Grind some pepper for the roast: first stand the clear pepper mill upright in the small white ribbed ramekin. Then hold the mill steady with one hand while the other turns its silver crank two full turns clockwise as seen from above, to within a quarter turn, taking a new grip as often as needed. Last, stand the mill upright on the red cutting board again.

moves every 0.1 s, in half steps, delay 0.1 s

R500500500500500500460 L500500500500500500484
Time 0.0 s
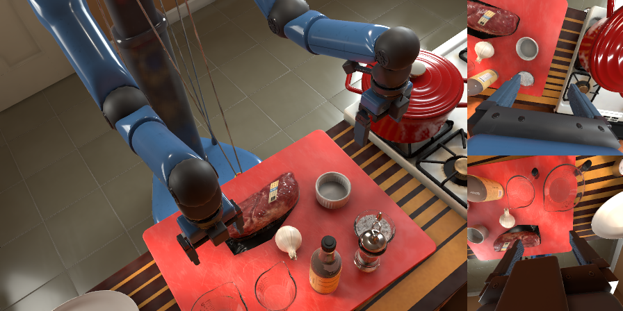C555 R468703336500600500418500443094e425668399 L557701397500600500582500557094e514668460

R513498505497494495460 L497502495496492505500
R535494515488486486460 L492504489495480513500
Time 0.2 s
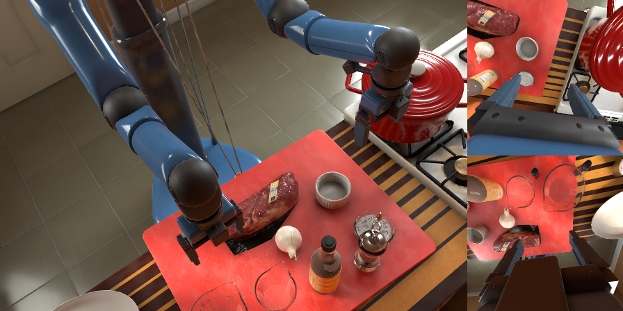C555 R469703336500600500418500443094e425668399 L557701397499600500582501558094e514668460

R550492526482476481500 L489510484490468521500
R556488534477468477460 L485512479487458526500
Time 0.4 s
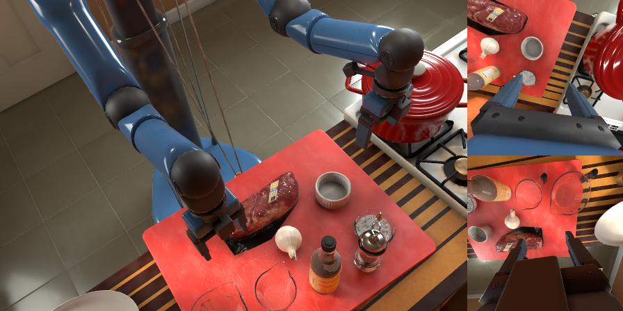C555 R473702338507600494422502437073e425671401 L556702395493600497576507565080e515667460

R556488549477464477467 L486514476485452530500
R550488568482464481500 L486514473484450533500
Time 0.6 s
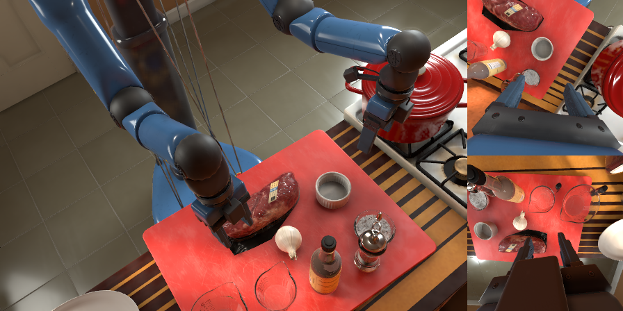C555 R480701342517598487432502427044e425676406 L554704393484598490562518576078e516666460

R548490579488470486500 L485514471484450533500
R547494582493478493500 L484514470484450533500
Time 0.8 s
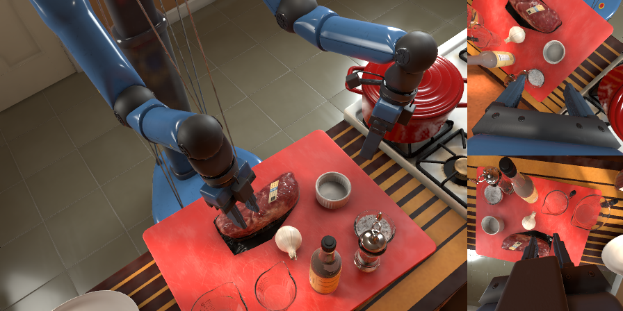C555 R485700351525595483442501419032e424681412 L552705389474595480543530585078e518666462

R548496583496482498500 L484514470484450533500
R550496582499484498500 L488512469484450533500
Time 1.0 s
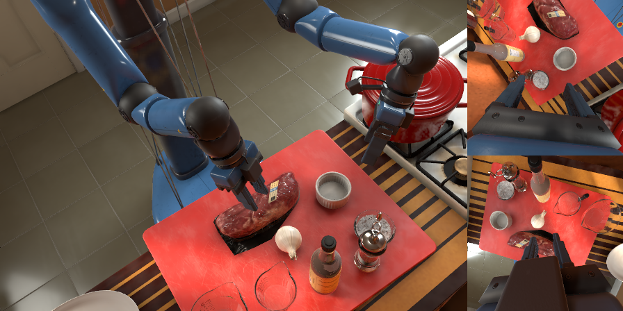C555 R491699360528594483449500414032e425684417 L550707386467589469521539590078e519668464

R548496576500486497500 L489512471484450533500
R546496570502490499500 L489512471485450530500
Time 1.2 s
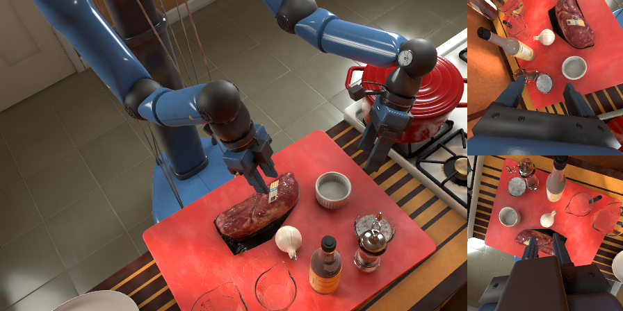C555 R496699369530594484454500411032e427685421 L549708382463583457498545589078e519671466

R538498559500492500500 L491512470485450530500
R529498545500492500500 L491510470484450533500
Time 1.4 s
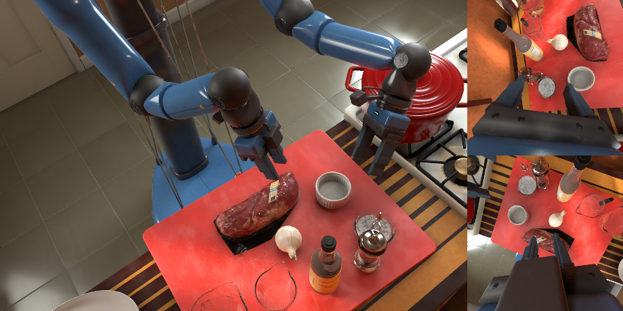C555 R502698376531594485457500410032e429686424 L548710379463576446476548584078e517675469

R518498529 L491510470484450533500
R508498511 L494512470485450530500
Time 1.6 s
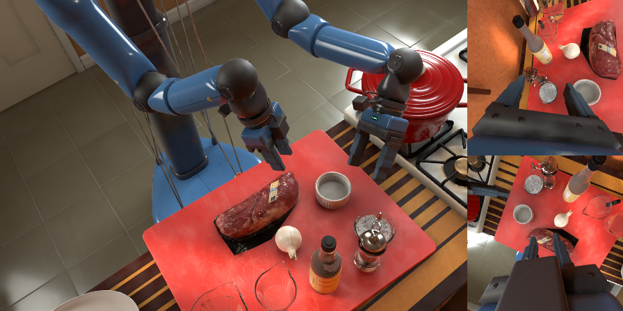C555 R504698380531594486459500409032e430686427 L547711376466568435454548575078e515679472

L494512470483450531500
L494512470484450533500
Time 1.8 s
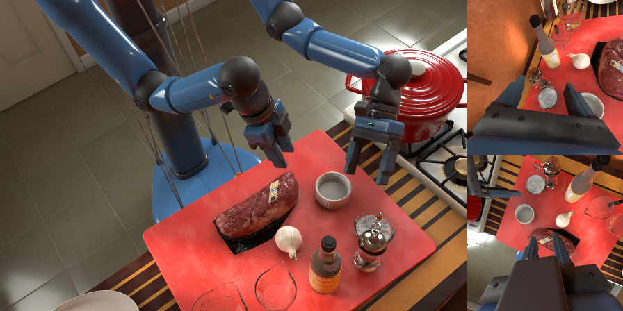C555 R505698381531594486459500409032e431686427 L547712372472560425435545561078e512683475

L495512472484450533500
L496512473485450530500
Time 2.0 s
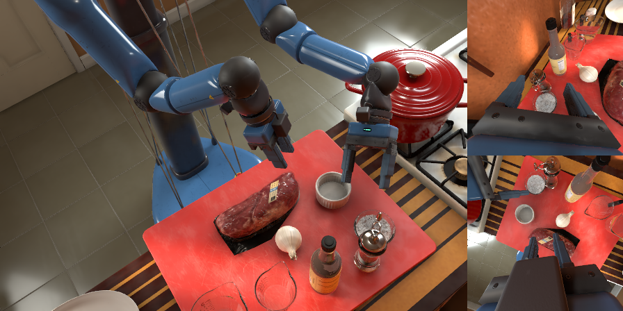C555 R505698381531594486459500409032e431686427 L546714369479552417419539544078e508687478

L497512475486448532500
L497512475484448533500
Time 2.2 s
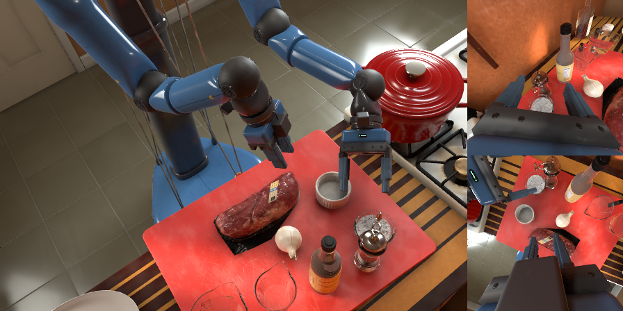C555 R505698381531594486459500409032e431686427 L546715366490546412408530526078e504691481

L498512477485452530500
L498514480485454528500
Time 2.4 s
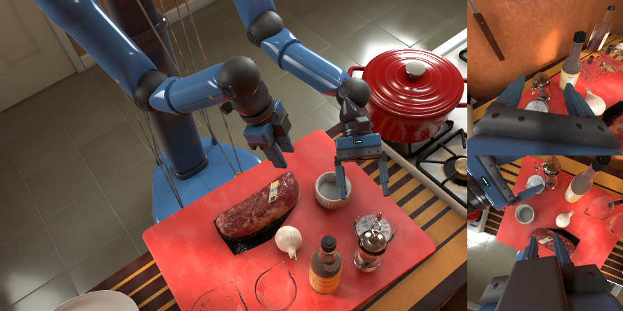C555 R505698381531594486459500409032e431686427 L546717363502540408402518505078e499693482

L497512482487460524500
L498508487491470519500
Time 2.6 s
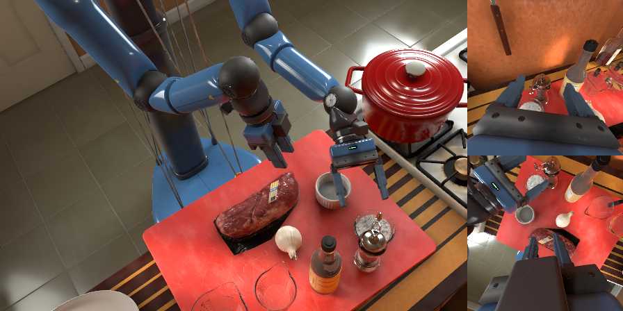C555 R505698381531594486459500409032e431686427 L545718361514536408401508488078e496695483

L500506493496482512500
L500502497499492506500
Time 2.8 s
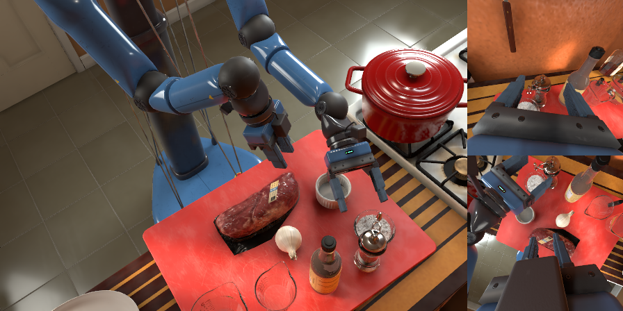C555 R505698381531594486459500409032e431686427 L545719360521534408402501478078e494695483

hold
hold
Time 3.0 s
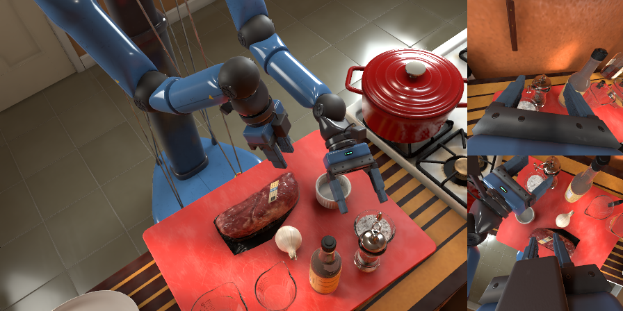C555 R505698381531594486459500409032e431686427 L546719360522534409403500476078e493695483

hold
R498506501 L498506501
R498518501e498520501 L500520500e500518500
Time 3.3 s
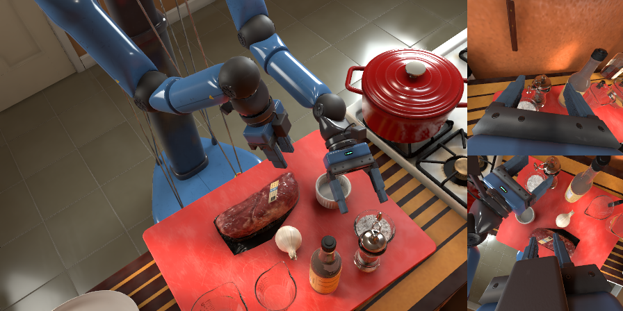C555 R505698381531594486459500409032e431686427 L546719360522534409403500476078e493695483

R500534500e500536500 L500536500e500536500
R502546499e498544501 L500546500e500544500
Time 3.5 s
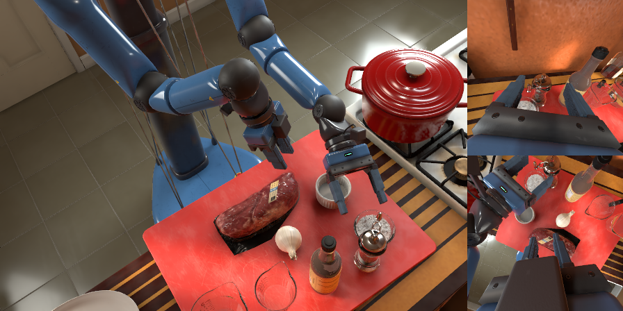C555 R505700381531594486459500409032e430687427 L545721360522534409403500476078e493697483

R502548499e497544502 L500548500e500542500
R500546500e497544502 L500546500e500540500
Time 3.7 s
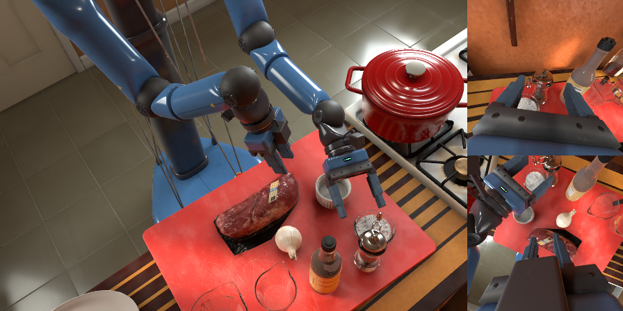C555 R505706381531594486459500409032e430692427 L545726360522534409403500476078e493702483

R498534501e500540500 L498534501e500540500
R498518501e503530498 L498518501e498534501
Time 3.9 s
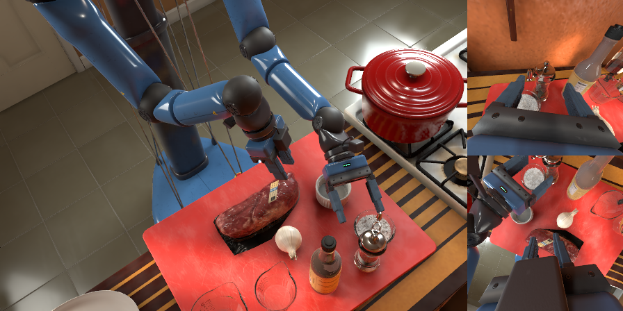C555 R505711381531594486459500409032e430697428 L546732359522535409403500476078e493706483

hold
hold
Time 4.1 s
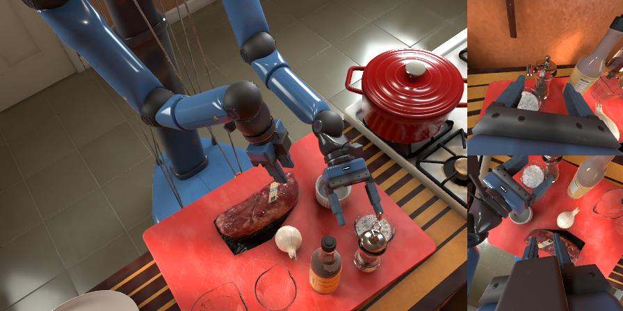C555 R505713381531594486459500409032e431701427 L545734360522535409403500476078e493710483

hold
hold
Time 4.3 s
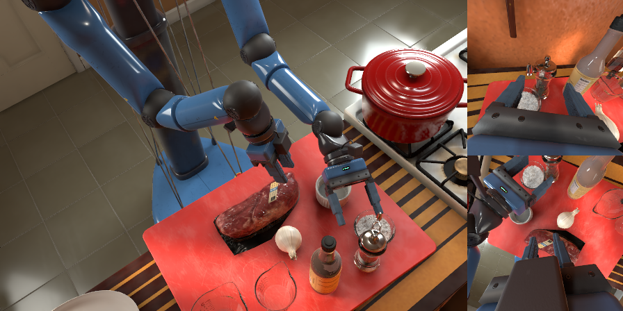C555 R505713381531594486459500409032e431701427 L545734360522535409403500476078e493710483

L500502497
L507518483
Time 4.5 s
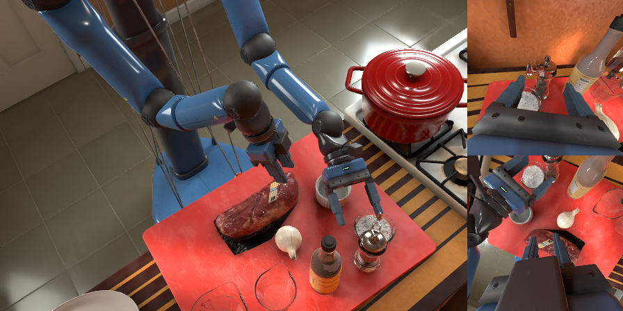C555 R505713381531594486459500409032e431701427 L545734360522535409403500476078e493710483

L515534462
L517536447
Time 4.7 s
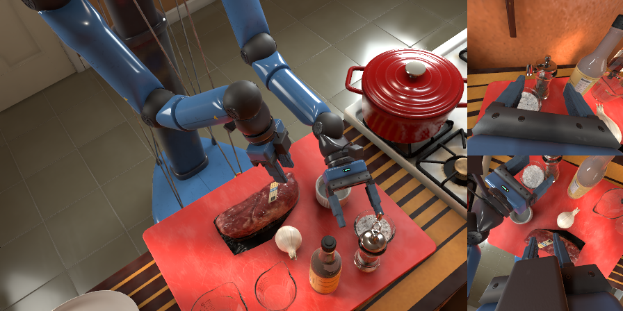C555 R505713381531594486459500409032e431701427 L546736358522534409403500476078e494709481

L516532440
L513524449
